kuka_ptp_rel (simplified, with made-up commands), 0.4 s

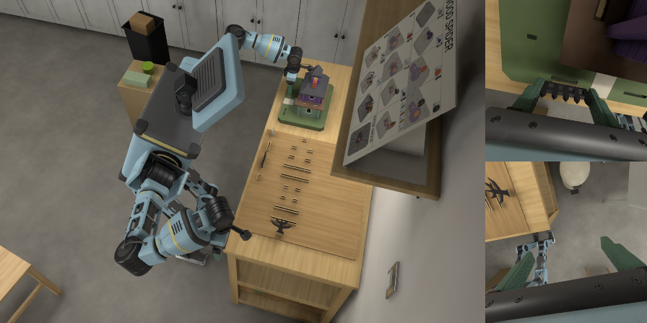R joints 170 77 -113 110 -66 115 -144, 358 -430 384, 1 1 -100, 0 -100 -1, 110. L joints 107 85 -99 84 91 -75 -3, 408 618 70, 0 0 -100, -3 -100 0, 71. Torso joints 435. Base. Camera 562 -924 1634, -15 54 -83, 97 25 -1

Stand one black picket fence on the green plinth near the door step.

L: PTP_REL {A1 -1.11, A2 -1.05, A3 -0.21, A4 -1.78, A5 0.43, A6 1.39, A7 -1.29}
L: GRIP(61.4)
